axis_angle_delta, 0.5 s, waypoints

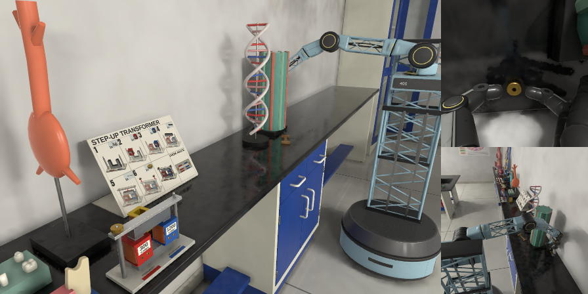R 181 -871 15, 0 0 -100, 99 -16 -1, 41, tips 0 -34 158, 30 125 157, 0 31 160, -30 125 157. Base. Camera 2144 77 594, -77 -54 -34, -56 82 -2

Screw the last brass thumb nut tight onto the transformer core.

position: 0.1 0.0 -1.3; rotation: -0.99 -0.15 -0.06 0.4; gripper: 3.9; thumb: 0.0 0.3 0.0; index: 0.0 0.0 0.0; middle: 0.0 -0.1 0.1; ring: 0.0 0.0 0.0
base: 0.0 0.0 0.0
